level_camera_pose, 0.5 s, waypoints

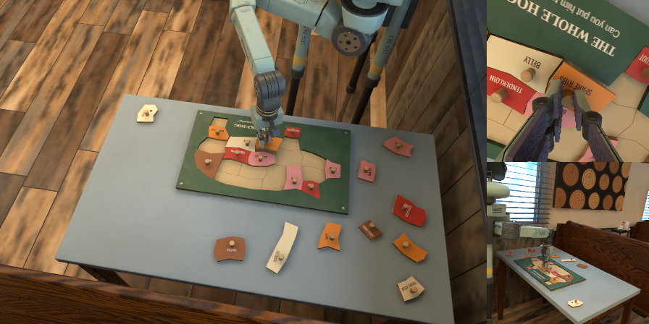R 72 1007 691, 0 100 0, 96 0 29, 12. Base. Camera 1069, 0 86 51, 100 0 0
R518752423500600500596500529012 B500500500

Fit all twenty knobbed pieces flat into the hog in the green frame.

R518755423500600500596500529008
